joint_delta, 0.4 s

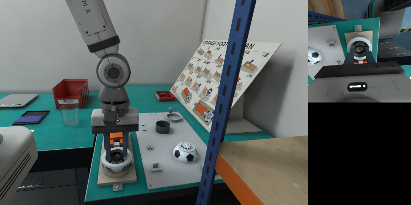R joints 90 22 137 0 21 -90, 59 -352 63, 0 0 -100, 0 100 0, 33. Torso joints 495. Base. Camera -334 -360 359, 91 -20 -36, -20 -98 5

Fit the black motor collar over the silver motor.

R500513501500485500467 B500500500
